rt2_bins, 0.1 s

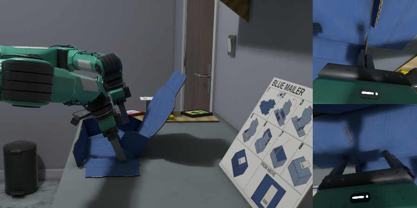R 630 -88 877, 39 1 -92, -2 100 0, 110. L 655 124 929, 31 0 -95, -1 100 0, 3. Base. Camera 597 -1291 1255, 12 98 -19, 99 -11 2

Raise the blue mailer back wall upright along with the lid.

0 128 128 128 128 128 128 0 124 128 123 127 118 128 244 128 128 128
